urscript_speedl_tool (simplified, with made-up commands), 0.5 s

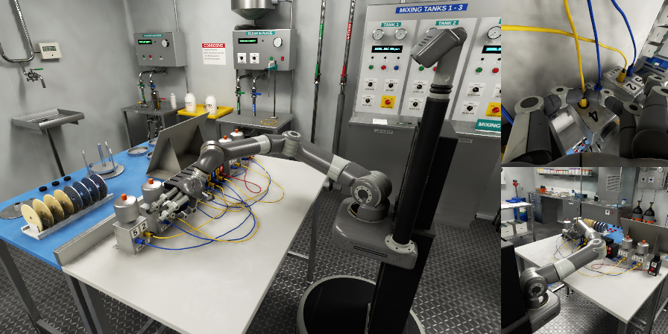R -294 617 874, -51 77 -39, -40 -61 -68, 1, tips 0 -15 157, 30 106 170, 0 9 160, -30 106 171. Base. Camera 668, -1 42 91, 100 2 0

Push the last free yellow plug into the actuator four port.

speedl(in_tool([0.022, 0.006, -0.002, 0.00, 0.00, 0.00]), a=5)
rq_move(151)
set_thumb([0.000, -0.068, 0.034])
set_index([0.000, 0.034, -0.024])
set_middle([0.000, 0.078, 0.036])
set_ring([0.000, 0.036, -0.025])
set_base([0.001, 0.000, -0.005])
